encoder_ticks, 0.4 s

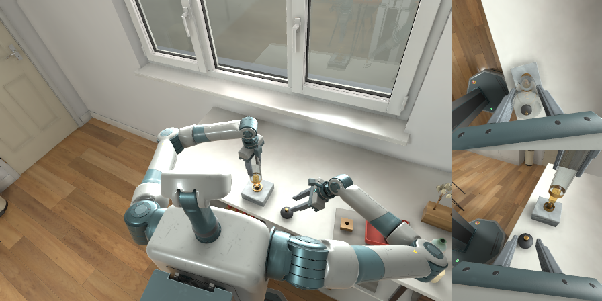R joints 36 54 -53 118 86 -62 138, 477 -151 108, 0 65 -76, 100 0 0, 50. L joints 78 22 -80 104 80 -98 151, 565 49 207, 0 0 -100, 94 -33 0, 58. Torso joints 748. Camera -223 -262 1260, 60 33 -73, 31 -93 -17
2461,2664,1445,3395,3028,1338,3616,50,2937,2303,1143,3234,2963,930,3763,58,748

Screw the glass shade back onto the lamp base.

2461,2664,1445,3396,3028,1339,3616,50,2877,2305,1106,3217,2893,981,3746,50,748
